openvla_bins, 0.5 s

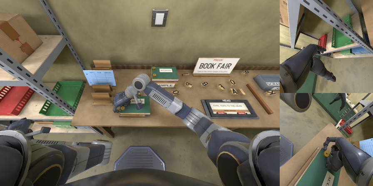R -103 94 625, 0 56 83, -99 13 -9, 7, tips 5 32 106, 30 62 108, 6 45 69, -10 42 62, -22 40 56. L -543 200 519, -34 58 74, 51 78 -37, 96, tips 15 12 123, 21 -106 124, 4 -106 125, -13 -107 122, -28 -104 102. Base. Head 0 56. Camera 628, 0 -56 -83

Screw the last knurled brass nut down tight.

128 128 128 128 128 128 0 133 132 127 123 123 126 128 128 128 128 128 128 128 128 128 128 128 128 128 128 128 255 128 128 128 128 128 128 128 128 128 128 128 128 128 128 128 128 128 128 128 128
